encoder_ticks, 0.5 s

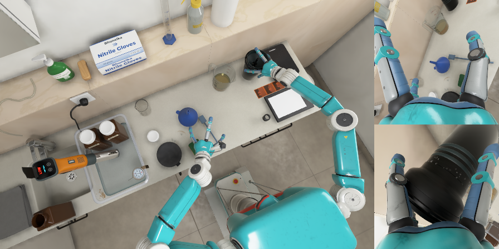R joints 93 49 -97 53 92 -22 -69, 788 -294 132, 82 18 -54, -22 98 -1, 126, tips 0 -76 122, 93 0 111, 0 75 122, -90 0 114. L joints 125 76 -104 121 -106 31 -36, 523 142 274, 69 -49 -53, -59 -81 0, 126, tips 0 73 123, 96 0 109, 0 -73 123, -96 0 108. Torso joints 374. Camera 403 285 1150, 21 -9 -97, -40 -92 0
3105,2601,946,2656,3091,1797,1262,126,0,-76,122,93,0,111,0,75,122,-90,0,114,3466,2911,867,3422,847,2401,1639,126,0,73,123,96,0,109,0,-73,123,-96,0,108,374

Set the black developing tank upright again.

3169,2739,890,2897,2890,1788,1514,126,0,-73,123,95,0,110,0,73,124,-96,0,108,3466,2911,867,3422,847,2401,1639,126,0,74,122,96,0,109,0,-73,124,-96,0,108,374
